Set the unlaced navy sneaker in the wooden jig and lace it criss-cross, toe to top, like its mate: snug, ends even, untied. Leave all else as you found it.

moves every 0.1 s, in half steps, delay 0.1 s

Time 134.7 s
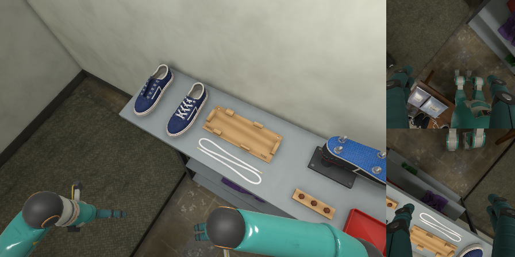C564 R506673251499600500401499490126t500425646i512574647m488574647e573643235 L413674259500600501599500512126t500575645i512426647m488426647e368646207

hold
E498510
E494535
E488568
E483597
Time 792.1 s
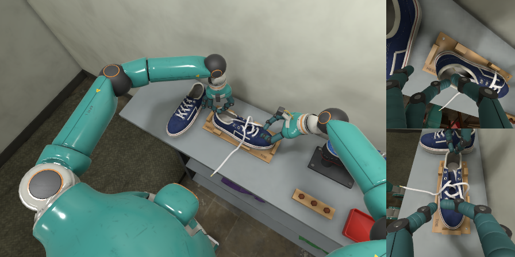C564 R550688334448579532547495588030t500468645i512492633m488537646e581619245 L508698363509599494599490491031t500509644i512428646m488494646e432628349

hold
hold
hold
hold
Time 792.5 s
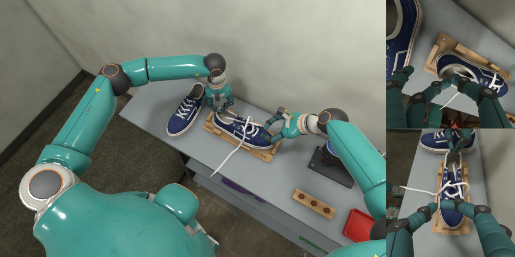C564 R550688334448579532547495588030t500468645i512492633m488537646e581619245 L508697363509599494599490491031t500509644i512428646m488494646e432628349

hold
hold
hold
hold
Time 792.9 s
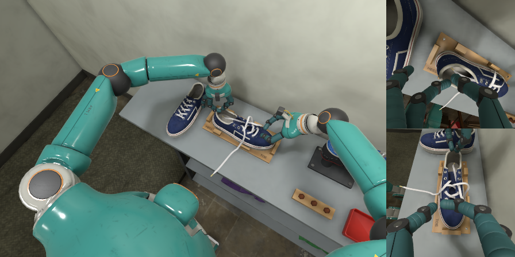C564 R550688334448579532547495588030t500468645i512492633m488537646e581619245 L508697363509599494599490491031t500509644i512428646m488494646e432628349

hold
hold
hold
hold
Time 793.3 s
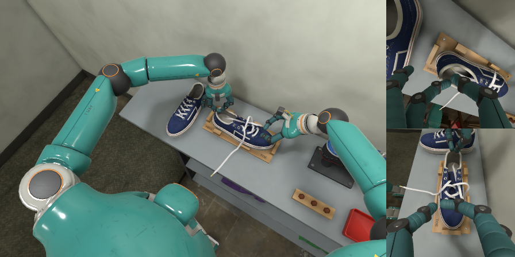C564 R550688334448579532547495588030t500468645i512492633m488537646e581619245 L508697363509599494599490491031t500509644i512428646m488494646e432628349

hold
Lt500501502m500495501
Lt500503501
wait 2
Lm500499500
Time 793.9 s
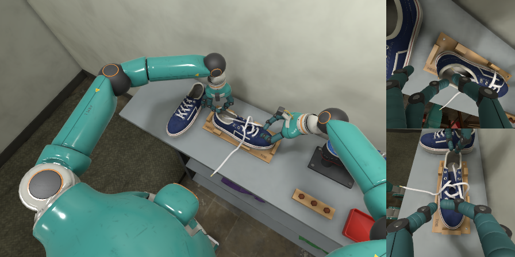C564 R550688334448579532547495588030t500468645i512492633m488537646e581619245 L508697363509599494599490491037t500512646i512428646m488489647e432628349

Lt500501500
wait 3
L505498497498492501500
L510498494497482499500
L516498488494472499500
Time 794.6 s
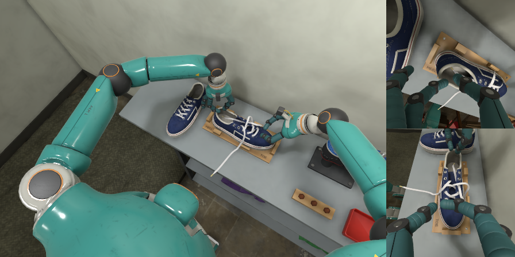C564 R550688334448579532547495588030t500468645i512492633m488537646e581619245 L509697362509599493600490498037t500513646i512428646m488489647e432628349

L519500485494466499500
L523500483494464499500
L523500483493464497500
L523500483493462497500
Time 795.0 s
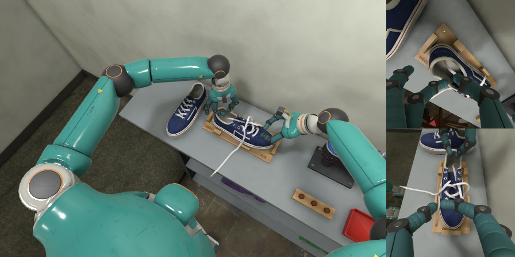C564 R550688334448579532547495588030t500468645i512492633m488537646e581619245 L514697359513599492596489524037t500513646i512428646m488489647e434629348

L521500484493464497500
L517498486494470499500
L511500491494478499500e504494500
L506500494
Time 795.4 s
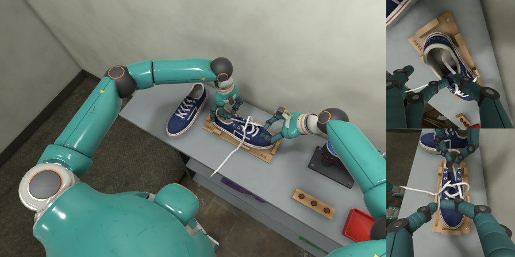C564 R550688334448579532547495588030t500468645i512492633m488537646e581619245 L518697356516598490588490546037t500513646i512428646m488489647e436629347

L502500499500498500500
hold
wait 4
Rt500503501i500506503
hold
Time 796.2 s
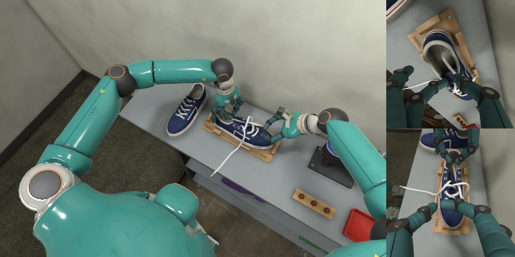C564 R550688334448579532547495588030t500468645i512492633m488537646e581619245 L518697356516598491588490547037t500513646i512428646m488489647e436628347

Rt500504501i500506504
Rt500505500i500506503
Rt500505500i500506503
Rt500506500i500506503
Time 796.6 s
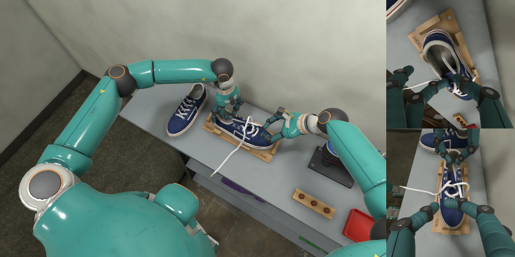C564 R550688334448579532547495588029t500473646i512499637m488537646e581619245 L518697356516598491588490546037t500513646i512428646m488489647e436628347

Rt500505500i500506503
Rt500506500i500506503
Rt500506500i500506503
Rt500506499
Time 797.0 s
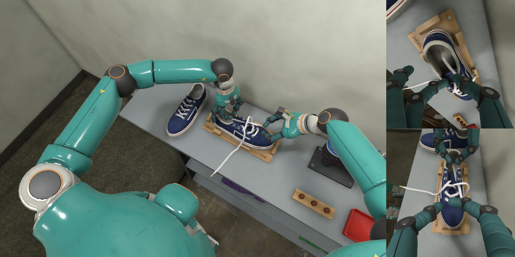C564 R550688334448579532547495588025t500479646i512506641m488537646e581619245 L518697356516598491588490546037t500513646i512428646m488489647e436628347

Ri500504502
Ri500503502
Rt500501500
R500502504495502496500i500502501
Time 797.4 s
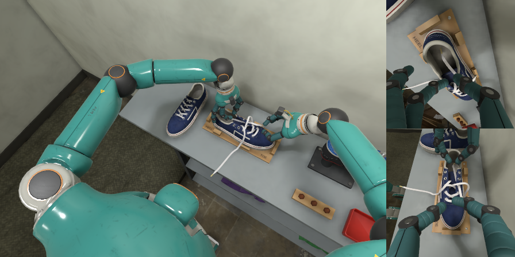C564 R550688334448579532547495588023t500484645i512511644m488537646e581619245 L518697356516598491588490546037t500513646i512428646m488489647e436628347

R499506510488504493500i500502501e486484526
R496512517480506491500i500502501e472482546
R493516523472510489500
R493516526468510487500i500501501
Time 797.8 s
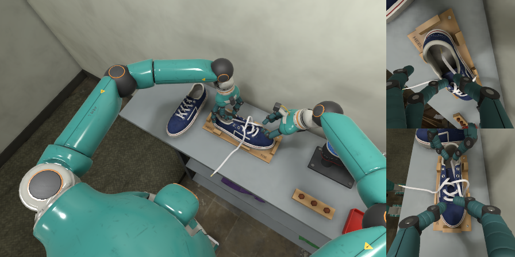C564 R549690336453585525550502586024t500484645i512512645m488537646e578617250 L518697356516598491588490546037t500513646i512428646m488489647e436628348

R494518525468510487500i500501501
R496518527470510486500i500501501
R496518527469510484500i500501501
R493518526469510484500i500501501
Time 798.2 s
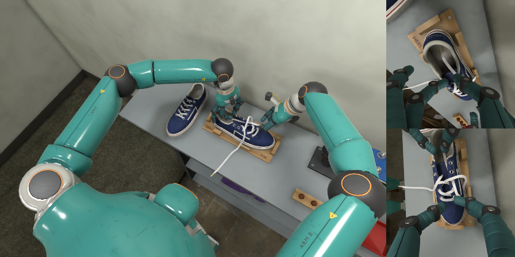C564 R549695342464593505559519579024t500484645i512514646m488537646e563618269 L518697356516598491588490546037t500513646i512428646m488489647e436628347

R493518526470510486500
R497520521476508489500
R494520513485506491500
R493520504491504494500
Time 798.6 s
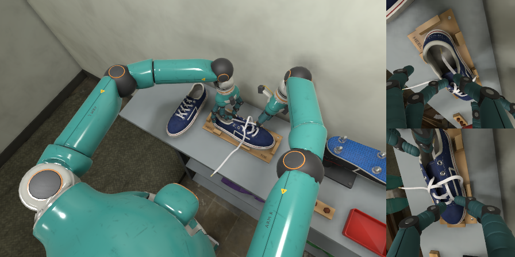C564 R547699346471595490565527571025t500484645i512515647m488537646e543630282 L518697356516598491588490546037t500513646i512428646m488489647e436628347

R494520499
R498522497
R499520498 L500500500
R497516499
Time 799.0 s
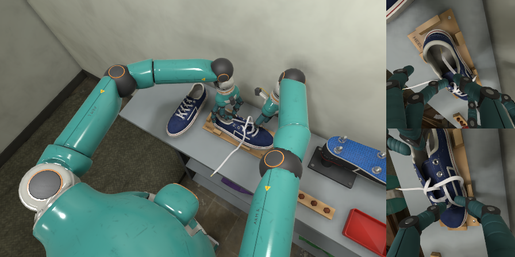C564 R546703345472595488566528570025t500484645i512515647m488537646e539634283 L518697356516598491588490546037t500513646i512428646m488489647e436628347

R496512500
hold
hold
hold
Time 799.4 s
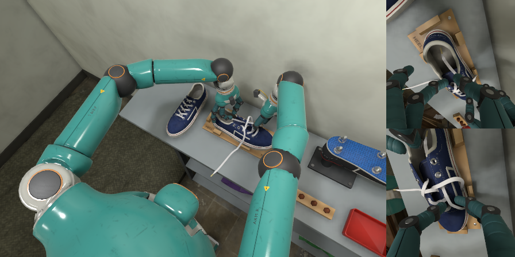C564 R546705345472595488566528570025t500484645i512515647m488537646e538635283 L518697356516598491588490546037t500513646i512428646m488489647e436628348

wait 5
R500502500
R499504498
hold
hold
hold
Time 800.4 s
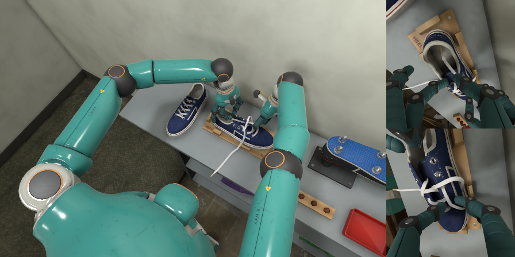C564 R546705345473595488566528570025t500484645i512515647m488537646e539635282 L518697356516598491588490546037t500513646i512428646m488489647e436628348

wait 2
Rt500505500i500496500
hold
Rt500505500
Rt500505499i500496499
Ri500495499
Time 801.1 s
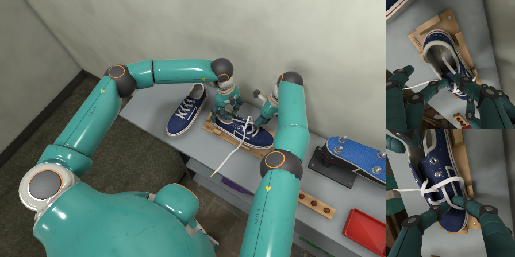C564 R546705345472595488566528570018t500489645i512511647m488537646e539635282 L518697356516598491588490546037t500513646i512428646m488489647e436628348

hold
hold
hold
hold
hold
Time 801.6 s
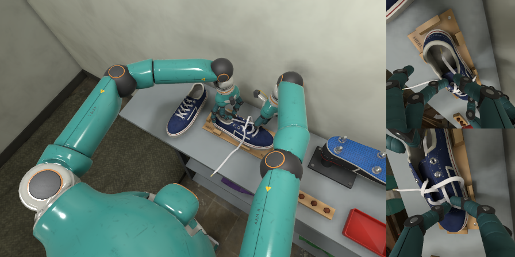C564 R546705345472595488566528570013t500492645i512507646m488537646e539635282 L518697356516598491588490546037t500513646i512428646m488489647e436628348

R503500501
R507500500
R511500498
R514498496e494508502
R516498495e486514504
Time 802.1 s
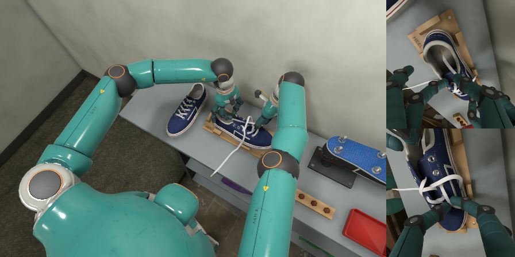C564 R548705345473595488566527570013t500492645i512507646m488537646e538636283 L518697356516598491588490546037t500513646i512428646m488489647e436628348

R515498493e483516504
R515498493e508500497
R516498495e534482490
R513500494e528488492
